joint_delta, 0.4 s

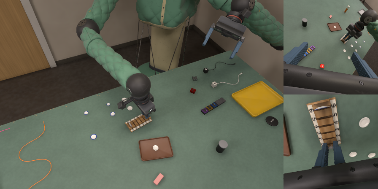R joints 76 -1 -75 63 -100 96 92, 848 242 35, -14 8 -99, -50 -86 0, 14. L joints -3 66 28 143 63 -77 -134, 578 442 266, 81 -14 -57, -1 -98 22, 110. Torso joints 568. Camera 1319 444 766, -59 -28 -76, -42 91 0

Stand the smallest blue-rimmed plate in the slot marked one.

R515503472529460493507497
